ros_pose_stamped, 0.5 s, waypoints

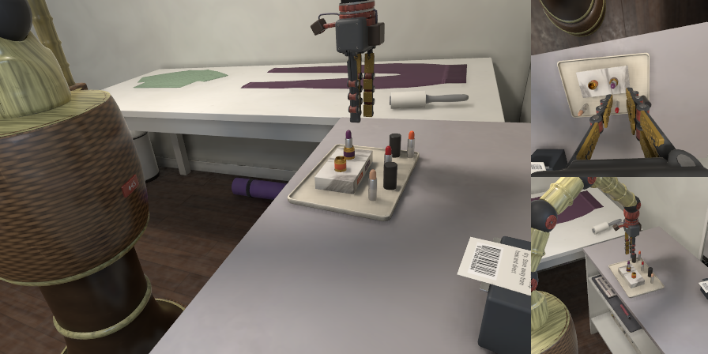R 699 114 137, 1 -1 -100, 39 92 0, 28. Camera 671 -639 384, -22 86 -46, 98 18 -12
pose: {position: {x: 0.6986, y: 0.1143, z: 0.1369}, orientation: {x: 0.196, y: 0.981, z: -0.002, w: 0.006}}
gripper: {position: 0.0278}

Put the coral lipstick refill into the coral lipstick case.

pose: {position: {x: 0.7894, y: 0.1484, z: 0.1225}, orientation: {x: 0.275, y: 0.961, z: -0.002, w: 0.005}}
